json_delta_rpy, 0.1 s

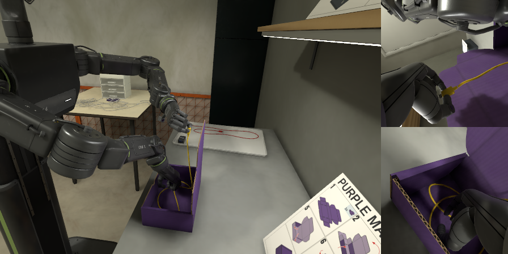R 483 32 839, -20 -5 -98, 95 23 -21, 10, tips 14 23 91, 15 56 91, 5 36 62, -8 34 56, -18 33 50. L 567 13 1101, 89 -20 -40, 17 98 -11, 4, tips 15 -27 90, 15 -48 91, 5 -38 53, -8 -36 47, -19 -35 42. Base. Camera 636 -617 1392, -10 91 -40, 99 13 3

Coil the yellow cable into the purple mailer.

{"right": {"grip": 0.13}, "left": {"position": {"x": -0.1, "y": 0.2, "z": -2.0}, "grip": 0.00}}
